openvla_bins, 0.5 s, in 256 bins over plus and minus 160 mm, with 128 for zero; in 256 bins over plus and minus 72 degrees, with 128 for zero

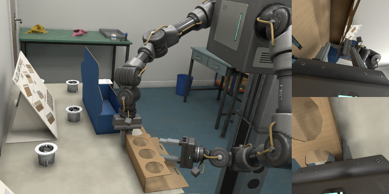R -85 192 1143, -9 95 31, -95 1 -31, 15. L 61 197 1041, -98 -11 19, 3 -91 -41, 60. Base. Camera 633, 11 -92 -38

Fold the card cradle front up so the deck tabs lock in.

128 128 128 128 128 128 0 165 135 169 140 143 93 140 128 128 128
